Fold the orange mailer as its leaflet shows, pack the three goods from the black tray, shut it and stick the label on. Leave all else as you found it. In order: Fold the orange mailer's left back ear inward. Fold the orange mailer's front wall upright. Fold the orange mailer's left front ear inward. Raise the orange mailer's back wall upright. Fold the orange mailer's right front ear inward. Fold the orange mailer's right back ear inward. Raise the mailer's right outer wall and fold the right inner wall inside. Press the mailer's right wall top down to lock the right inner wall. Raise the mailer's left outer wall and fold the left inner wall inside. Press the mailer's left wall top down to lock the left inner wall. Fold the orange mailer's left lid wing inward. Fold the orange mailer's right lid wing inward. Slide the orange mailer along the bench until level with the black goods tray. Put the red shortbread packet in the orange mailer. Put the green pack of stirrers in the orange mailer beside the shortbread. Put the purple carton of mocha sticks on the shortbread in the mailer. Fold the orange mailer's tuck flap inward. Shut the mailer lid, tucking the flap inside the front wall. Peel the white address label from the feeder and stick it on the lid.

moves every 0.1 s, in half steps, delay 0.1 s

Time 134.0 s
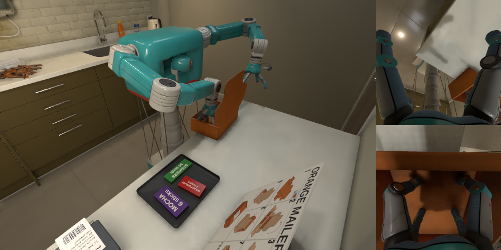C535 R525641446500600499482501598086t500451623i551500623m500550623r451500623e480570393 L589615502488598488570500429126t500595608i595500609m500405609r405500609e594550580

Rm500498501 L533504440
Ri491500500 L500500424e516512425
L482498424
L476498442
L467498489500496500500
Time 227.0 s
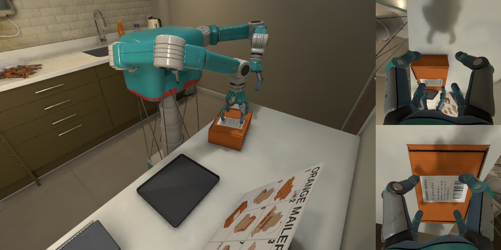C535 R548612424506600497466505594097t500446623i556500623m500556623r443500623e481534395 L576603474487596474593521531086t500550623i550500623m500451623r451500623e599550559

R422456448498500496500
R418464446496500496500
R420468446496500496500r501500500
R422472450498500496500e408478467
R427476454498500496500e414482475
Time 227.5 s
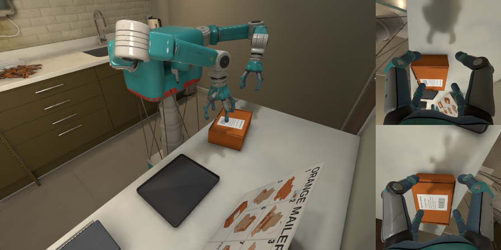C535 R527602409511599494467509594096t500445623i555500623m500555623r445500623e456525383 L576603474487596474593521531086t500550623i550500623m500451623r451500623e599550559

R444482466
R465488479498500498500
R485494491
hold
hold
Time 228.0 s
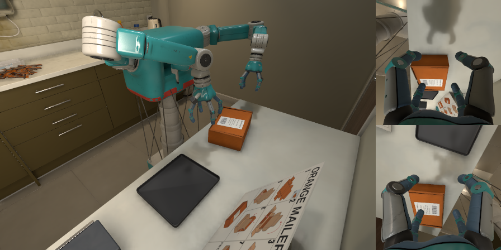C535 R516599403513599493467511594096t500445623i555500623m500555623r445500623e445524380 L576603474487596474593521531086t500550623i550500623m500451623r451500623e599550559

hold
hold
hold
hold
hold
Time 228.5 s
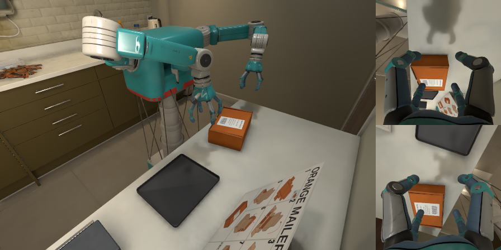C535 R516599403513599493467511594096t500445623i555500623m500555623r445500623e446524380 L576602474487596474593521531086t500550623i550500623m500451623r451500623e599550559

hold
hold
hold
hold
hold
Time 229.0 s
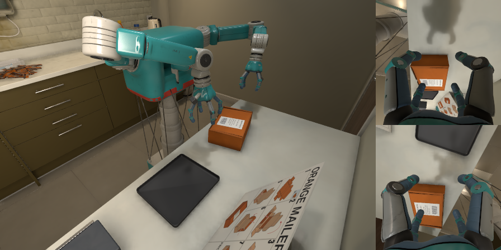C535 R516599403513599493467511594096t500445623i555500623m500555623r445500623e446524380 L576602474487596474593521531086t500550623i550500623m500451623r451500623e599550559

done
